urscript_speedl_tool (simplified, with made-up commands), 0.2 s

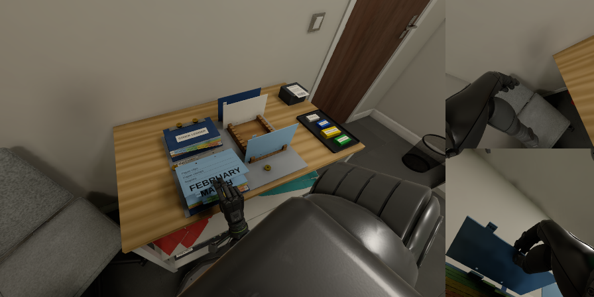R -17 547 303, -40 -12 91, 4 -99 -12, 0, tips 14 40 124, 23 53 125, 5 53 125, -10 43 56, -22 42 51. L -465 221 235, 0 100 0, 62 0 -79, 96, tips 15 12 123, 21 -106 124, 4 -106 125, -13 -107 122, -28 -104 102. Base. Head -38 50. Camera 663, 0 77 64, 100 0 0

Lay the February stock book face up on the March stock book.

right: speedl(in_tool([0.003, -0.059, -0.011, -0.19, 0.02, 0.00]), a=5)
right: rq_move(254)
right: set_thumb([0.000, 0.000, 0.000])
right: set_index([0.000, 0.000, 0.000])
right: set_middle([0.000, 0.000, 0.000])
right: set_ring([0.000, 0.000, 0.000])
right: set_little([0.000, 0.000, 0.000])
left: speedl(in_tool([0.000, 0.000, 0.000, 0.00, 0.00, 0.00]), a=5)
left: rq_move(0)
left: set_thumb([0.000, 0.000, 0.000])
left: set_index([0.000, 0.000, 0.000])
left: set_middle([0.000, 0.000, 0.000])
left: set_ring([0.000, 0.000, 0.000])
left: set_little([0.000, 0.000, 0.000])
set_base([0.000, 0.000, 0.00])
set_head([0.00, 0.00])
